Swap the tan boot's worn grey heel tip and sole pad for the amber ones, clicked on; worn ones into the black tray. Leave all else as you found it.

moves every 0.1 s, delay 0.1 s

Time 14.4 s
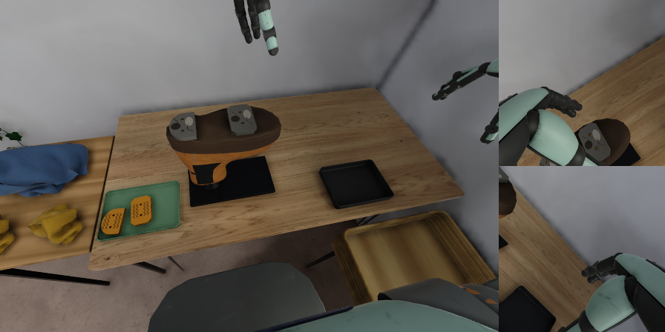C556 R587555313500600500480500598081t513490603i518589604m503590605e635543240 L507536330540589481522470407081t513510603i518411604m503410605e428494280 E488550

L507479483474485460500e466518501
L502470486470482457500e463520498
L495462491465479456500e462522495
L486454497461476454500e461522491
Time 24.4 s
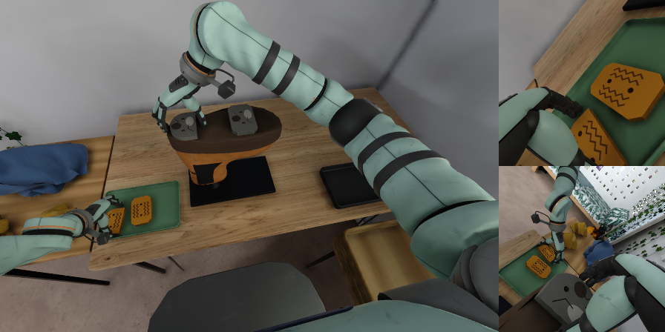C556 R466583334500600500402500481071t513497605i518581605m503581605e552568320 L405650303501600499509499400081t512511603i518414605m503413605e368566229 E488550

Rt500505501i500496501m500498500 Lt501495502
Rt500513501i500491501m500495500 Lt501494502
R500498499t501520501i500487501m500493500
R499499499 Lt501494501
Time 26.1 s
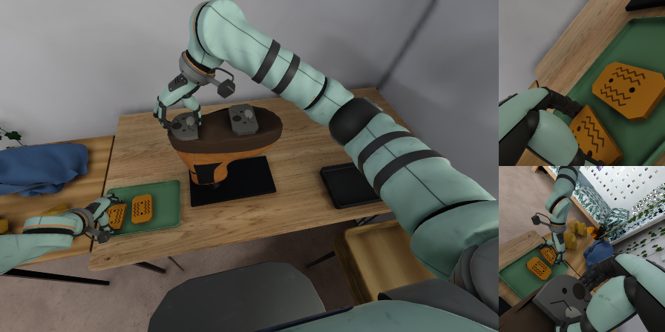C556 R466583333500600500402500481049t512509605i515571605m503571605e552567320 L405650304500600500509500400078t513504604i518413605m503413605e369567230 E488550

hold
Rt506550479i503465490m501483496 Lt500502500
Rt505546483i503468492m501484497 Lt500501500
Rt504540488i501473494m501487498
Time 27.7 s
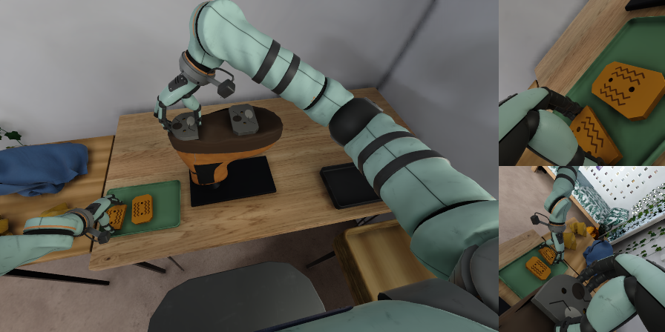C556 R466583333500600500402500481049t513508605i520570606m502570605e552567320 L405650304500600500509500400071t513501605i517418606m503418605e369567229 E488550

Rt502533492i494478496m501487498 Li500515502
Rt502525495i497483497m501490498
Rt502517498i498488499m501492499
R501496500t503527495i498482497m501489498 L501495500
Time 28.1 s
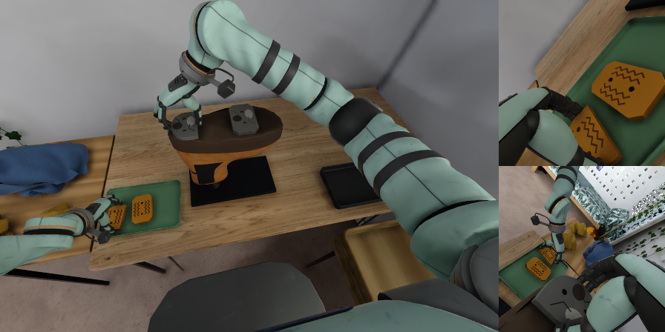C556 R466583333500600500402500481050t512507604i519570606m503570605e552567320 L405650304500600500509500400070t513501605i518418606m503419605e369567229 E488550

R501492500t504542487i498472493m501485496 L501489500
R502488499t507556475i498462487m501479494 L502480499
R502485499t507557473i498462486m501479493 L502472499
R504481499i498461486m502478494 L506464502
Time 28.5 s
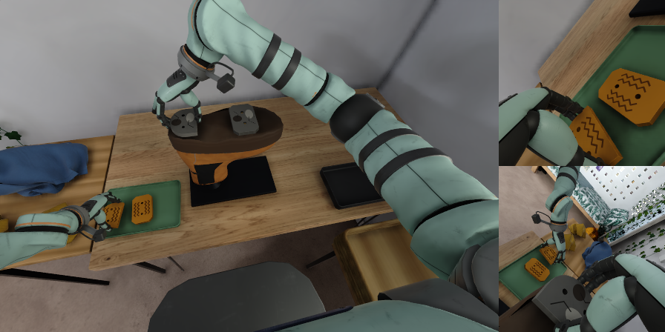C556 R466580333500600500402500481049t513507604i519569605m502569605e552566320 L405644303500600500509500400070t512501605i518418606m503419605e368564229 E488550

R510473499 L512456506500499500500
R523474500t507554476i496463487m501479494 L517452508
R539484500t506549481i496467490m500481495e529497500 L520452509500499500500
R549492500t505543486i497471493m500484496e539504497 L521452509500499500500
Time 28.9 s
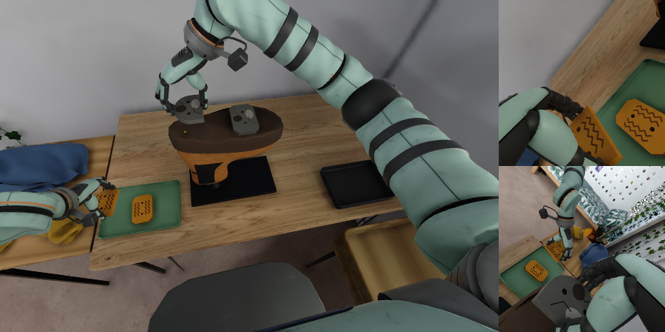C556 R471571334500600500402500481049t512508604i520569605m504570605e556559322 L410628306500600500510500401070t512501605i518418606m503419605e367554230 E488550

R553497501t504537490i498475495m502486497e543504495 L521453509500499500500
R553499501t503534492i497478495m502487497e544504492 L522454510500498500500
R552499500t502532493i499479496m502488497e543503489 L523454511
R552500500t502534492i499477495m501487497 L524455512500499500500
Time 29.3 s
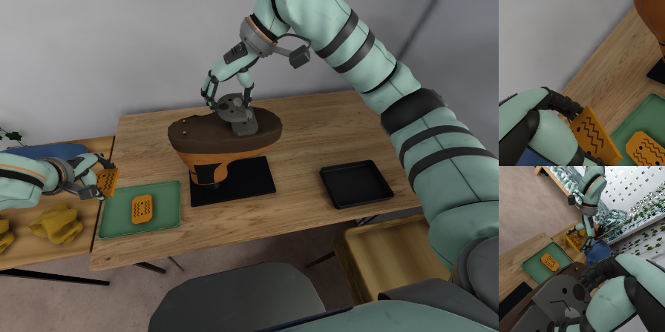C556 R496569334500600501402500481050t514507605i518570605m503569605e575561320 L420605311500600501513501401070t512501605i518418606m503419605e367548237 E488550

R552501500t503543487i499472493m501485496 L526456512500498500500
R552502501t505553478i499464489m501480495 L527457513
R553505501t505556474i499462487m501479494 L529459514500499500500
R552507500t506557473i494462486m500478493e536505476 L531461515500498500500
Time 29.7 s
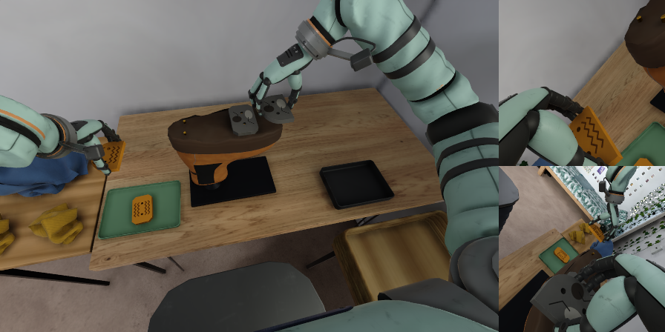C556 R515570335500600500402500481049t514507605i523569605m504569605e594562312 L429588316500600501515501401070t512501605i518418606m503419605e371543250 E488550

R551509500t510554476i491464487m500479494e532506475 L533463516500498500500
R551512500t510551480i498466490m502481495 L535467517
R550514500t507546484i499470492m503483495 L537470518500498500500
R549517500t503540489i498474494m503486497 L538475518
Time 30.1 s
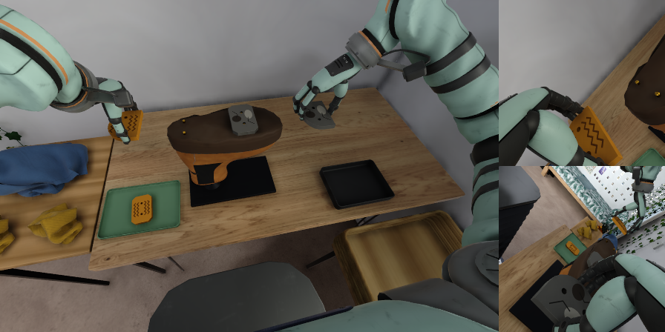C556 R541575335500600500402500481049t515507605i520569606m502568605e609563300 L446571325500600500517500401070t512501605i518418606m503419605e381536267 E488550

R547520500t502535491i497477495m502488497 L538482518501499500500
R546523500t501532493i498479496m502489497e516510474 L531488515501499500500
R544525500500499499500t501531494i498480497m502490498 L521494509500499499500
R542527500t502538490i498475495m502487497 L511497504
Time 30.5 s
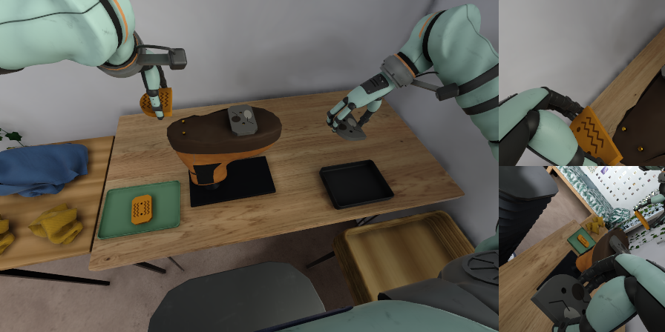C556 R561585335499600500402499481050t515507605i518569605m502569605e619566287 L461564332499600500519500402070t512501605i518418606m503419605e395529281 E488550

R540530499t503551481i498467490m502482495
R538532499t505556475i499462487m502480494 L498499499501500500500
R537534499t505557473i499461486m502479493
R536537500e499520488
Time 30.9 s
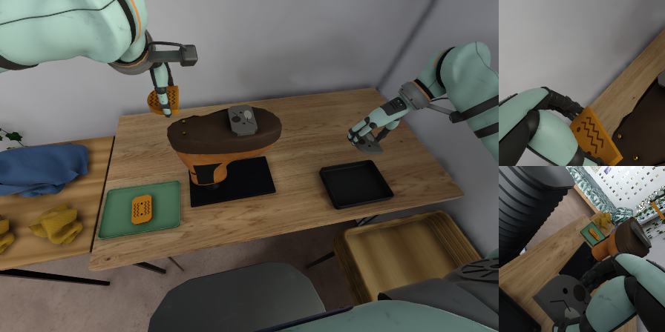C556 R579599336499600500402499480049t515507605i514569605m502568605e623571277 L463564334500600500520500402070t512501605i518418606m503419605e398529283 E488550

R534538500
R532539499t503553477i499464488m502480494
R530540499t502548482i498468490m501482495
R527540499t501542487i498472493m501485496 L499498498
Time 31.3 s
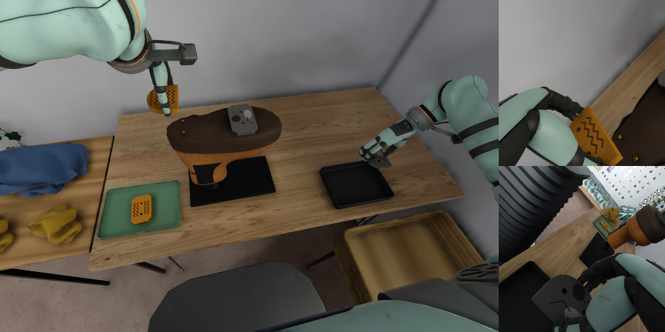C556 R594616336499600500402499480049t514507605i518569605m504569605e622578272 L463564333500600500520500402070t512501605i518418606m503419605e397529283 E488550

R525539498t501537491i499476495m501487497
R521532498t501534492i499478496m501488497
R514521499t501533493i499479496
R507510499t502534493
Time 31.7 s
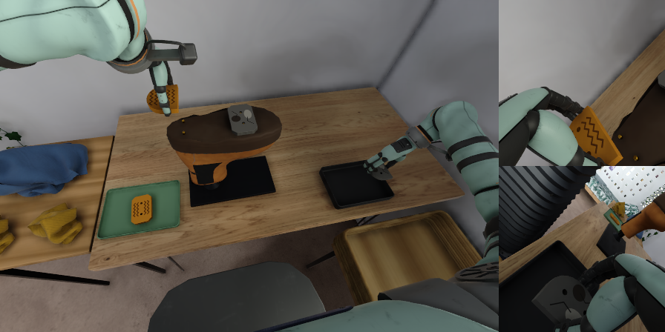C556 R604632336499600500402499480050t512507605i517569605m503569605e619585272 L463564333500600500520500402070t512501605i518418606m503419605e397529283 E488550

R502503498t504544486i499472493m501484496
Rt506555476i500464488m501480494
Rt507557473i500462486m501479493
R499498499m501478493
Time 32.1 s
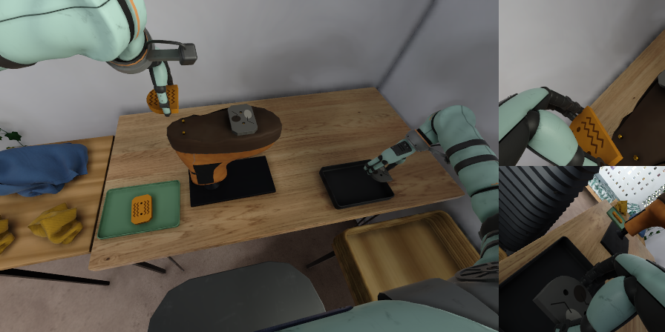C556 R605634336500600500402500480049t512507604i512569605m503569605e618586272 L463564333500600500520500402070t512501605i518418606m503419605e397529283 E488550

Ri505462487
Rt504555476i503463488m502479494
R498498499t503550480i502467490m502481494 L498499498
Rt502545485i503471493m502484496
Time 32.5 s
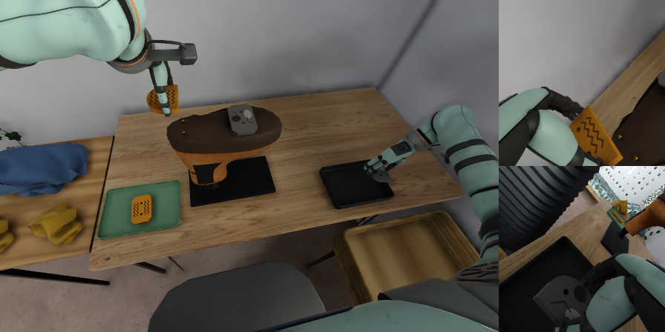C556 R605634336500600500402500480049t513507605i513569605m503569605e618586272 L463564333500600500520500402070t512501605i518418606m503419605e397529283 E488550

R499497499t501540489i503475495m502486497
Rt501536491i501477495m501487497
Rt501533493i500479496m500488497
R499499499t502531494i500481497 L500499498
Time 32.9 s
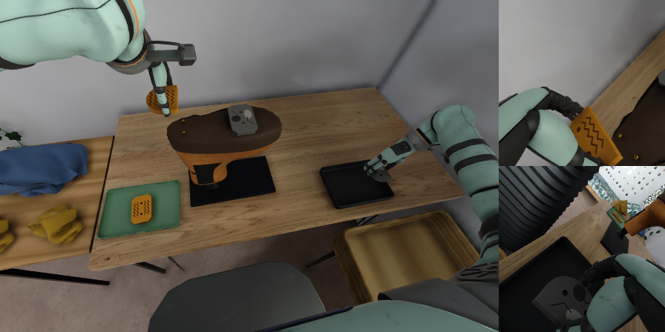C556 R605633336500600500402500480050t511507604i518569605m504569605e618586272 L462564333500600500520500402070t512501605i518418606m503419605e397529283 E488550

R499503499t504538490i499476495m500486496e494506502 L502505498
R499509499t506550482i499468491m500482495 L506513499
R499518499500501500500t508556475i499463488m500479494 L510524500
R499526499t509557473i499462486m500478493 L513532499
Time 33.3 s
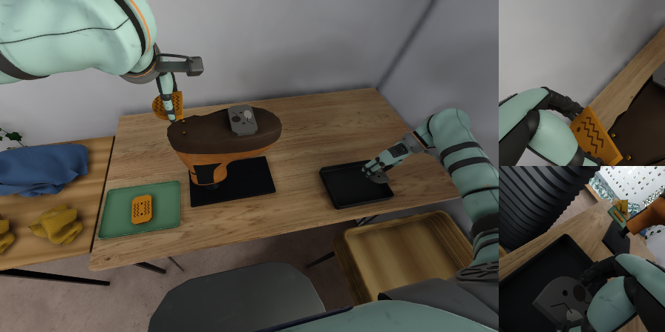C556 R605638337500600500402500480050t510507604i518569605m504569605e616589273 L465569334500600500520500402070t512501605i518418606m503419605e398530284 E488550

R498525499500501500500 L509527499
R499520499t509556474i500462487 L503517499
R499514498t508553478i499465489m500479494 L500508498
R499508498t507548483i499469491m500482495
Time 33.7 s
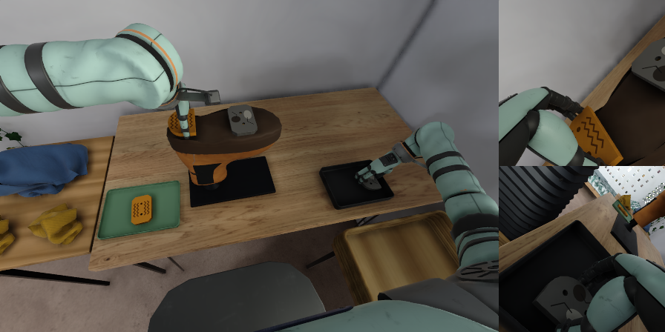C556 R605648336500600499402499482049t511507604i518569605m504569605e612594274 L468579333500600500520500402071t512502605i518418606m503419605e401537287 E488550

R499503498t505542488i500473494m500484496
R499500499t503537491i500477496m501486497 Lt502475500i498515502m502511500
Rt502534492i500479496m501488497
Rt502533493i500480496
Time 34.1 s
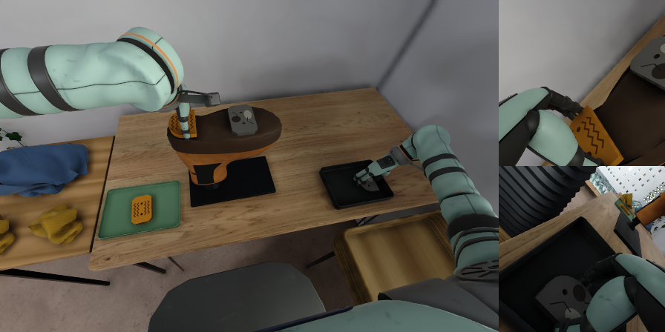C556 R605651337500600500402500482050t513507605i517569605m504569605e611595275 L468580334500600500520500402072t513502605i517417606m504418605e401538287 E488550

Rt501527496i500483498m500490498
Rt500509500i500494500m500497500 L498500499500499500500
Rt501500500i499501500m500501500 L498502499
Rt500499500i499502500 L499504499
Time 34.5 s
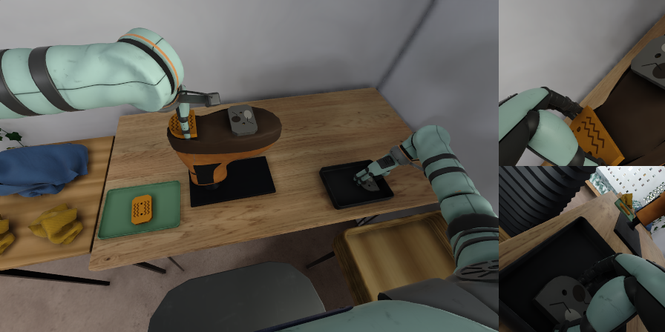C556 R605651337500600500402500482052t513505605i518569606m504569605e611595275 L468581334500600500520500402072t514503605i517417606m504418605e401538287 E488550

Rt500499500i500502500m500502500 L499505499t499475500i499516502
Rt500499500i500502500m500502500 L499505499
Rt500496499i500505500m500506500
Rt500492499i500511500m500511500 L498500499
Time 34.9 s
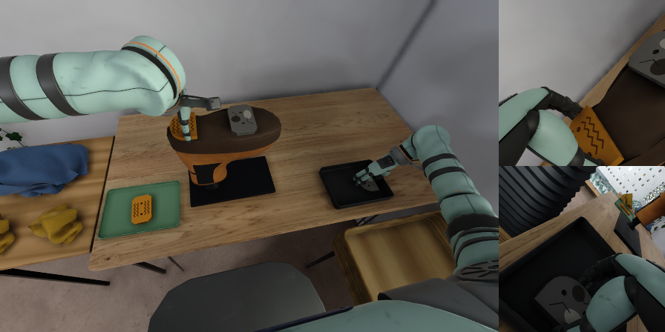C556 R605651337500600500402500482057t513503604i517572606m504572605e610595275 L468583334500600500521500402073t513503605i517418606m504418605e401539287 E488550

Rt500495500i500508500m500508500
Rt500499500i501503499m500503500 Lt501468499i499519502m500513500
Rt500502501i501498500m500498500 Lt502455494i499528501m500518499
Rt500503500i500497500 L499501498t502453493i499530500
Ri500498500 L499504499t502453493
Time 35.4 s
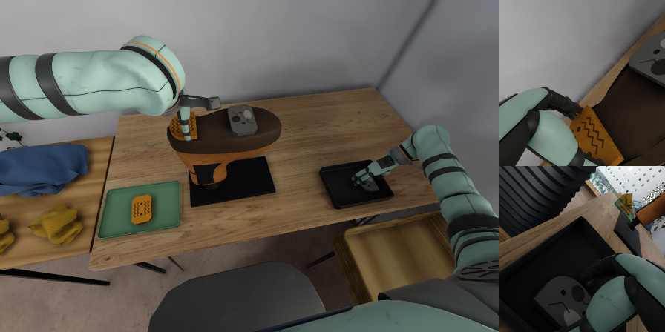C556 R605651337500600500402500482068t513499604i518579605m504579605e610595275 L468582334500600500520500402072t513502605i517418606m504418606e401539287 E488550

L499507499m500519498
L499509499
L499511499
Lt503452492i500529500m501518498
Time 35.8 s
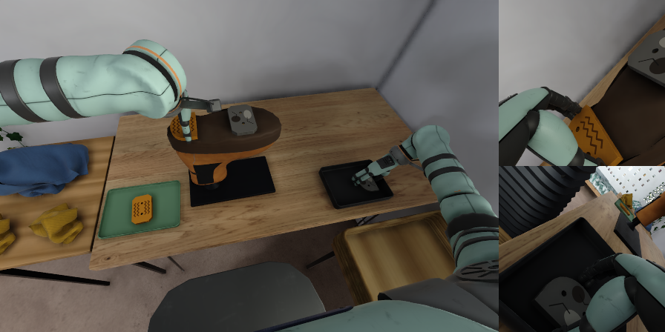C556 R605651337500600500402500482065t513500604i518578605m504578605e610595276 L468583335500600501521501402072t512503605i517418606m503419605e401540288 E488550

hold
L498506499
L498502499
L498498499
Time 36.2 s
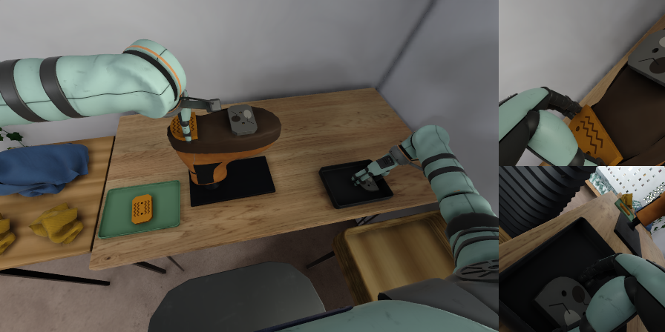C556 R604651337500600500402500482065t513500604i518578605m504578605e610595276 L468583334500600501521501402071t513502605i517418606m503419605e401540288 E488550

L499495499
L499495499
hold
hold
Lt501463497i499522501m500513499
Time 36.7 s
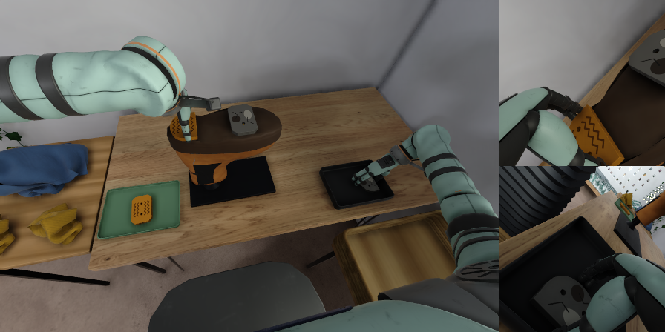C556 R605651337500600500402500482065t513500604i518578605m504578605e611595275 L468583334500600500521500402071t513502605i518418606m504419605e401539287 E488550

Lt500487501i500507501m500505500
Lt500501500i500499500m500499500
Lt500501500i500499500m500499500
Lt500501500i500498500m500498500
Lt500501500i500498500m500498500
Lt500503499i500498499m500494500
